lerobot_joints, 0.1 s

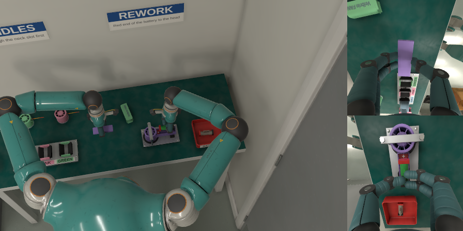R joints 110 58 -94 98 105 -69 42, 500 -127 887, -5 12 -99, 96 29 -1, 0, tips 0 -8 129, 12 6 131, -12 6 130. L joints 109 64 -84 116 -82 80 -88, 430 139 924, 0 0 -100, -96 -29 0, 22, tips 0 19 144, 12 -20 145, -12 -20 146. Torso joints 437. Base. Camera -318 -262 2429, 49 6 -87, 12 -99 0
{"right_j1.pos": 110.0, "right_j2.pos": 58.2, "right_j3.pos": -93.8, "right_j4.pos": 97.6, "right_j5.pos": 105.2, "right_j6.pos": -68.5, "right_j7.pos": 42.0, "right_grip.pos": 0, "right_thumb_x.pos": 0.0, "right_thumb_y.pos": -8.1, "right_thumb_z.pos": 129.0, "right_index_x.pos": 11.5, "right_index_y.pos": 6.1, "right_index_z.pos": 130.6, "right_middle_x.pos": -11.5, "right_middle_y.pos": 6.2, "right_middle_z.pos": 130.4, "left_j1.pos": 108.7, "left_j2.pos": 63.8, "left_j3.pos": -84.1, "left_j4.pos": 116.4, "left_j5.pos": -82.5, "left_j6.pos": 79.7, "left_j7.pos": -87.9, "left_grip.pos": 17, "left_thumb_x.pos": 0.0, "left_thumb_y.pos": 19.2, "left_thumb_z.pos": 144.4, "left_index_x.pos": 11.5, "left_index_y.pos": -19.9, "left_index_z.pos": 145.5, "left_middle_x.pos": -11.5, "left_middle_y.pos": -19.9, "left_middle_z.pos": 145.5, "t1.pos": 437.2, "forward.pos": 0.0, "left.pos": 0.0, "turn_left.pos": 0.0}

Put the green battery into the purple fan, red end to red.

{"right_j1.pos": 109.8, "right_j2.pos": 58.1, "right_j3.pos": -93.9, "right_j4.pos": 97.6, "right_j5.pos": 105.1, "right_j6.pos": -68.3, "right_j7.pos": 42.1, "right_grip.pos": 0, "right_thumb_x.pos": 0.0, "right_thumb_y.pos": 12.5, "right_thumb_z.pos": 111.3, "right_index_x.pos": 11.5, "right_index_y.pos": -12.7, "right_index_z.pos": 117.3, "right_middle_x.pos": -11.5, "right_middle_y.pos": -12.6, "right_middle_z.pos": 117.0, "left_j1.pos": 108.6, "left_j2.pos": 63.8, "left_j3.pos": -84.1, "left_j4.pos": 116.4, "left_j5.pos": -82.5, "left_j6.pos": 79.7, "left_j7.pos": -87.9, "left_grip.pos": 6, "left_thumb_x.pos": 0.0, "left_thumb_y.pos": -16.0, "left_thumb_z.pos": 125.1, "left_index_x.pos": 11.5, "left_index_y.pos": 11.8, "left_index_z.pos": 129.6, "left_middle_x.pos": -11.5, "left_middle_y.pos": 11.9, "left_middle_z.pos": 129.6, "t1.pos": 437.3, "forward.pos": 0.0, "left.pos": 0.0, "turn_left.pos": 0.0}
